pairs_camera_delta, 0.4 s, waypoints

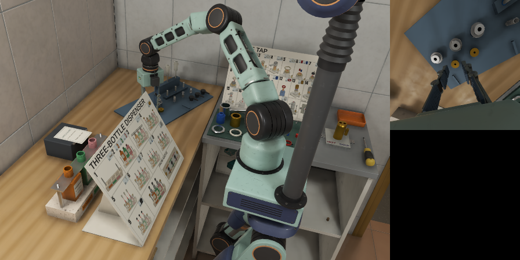R -193 -96 1538, -7 82 57, 84 -26 48, 39. Base. Camera 1722, 7 -82 -57

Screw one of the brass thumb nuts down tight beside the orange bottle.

position x=-2 y=+21 z=+16 rotation rx=+0.4 ry=+0.2 rz=-0.2 | base forward=+0 left=+0 turn_left=+0.0
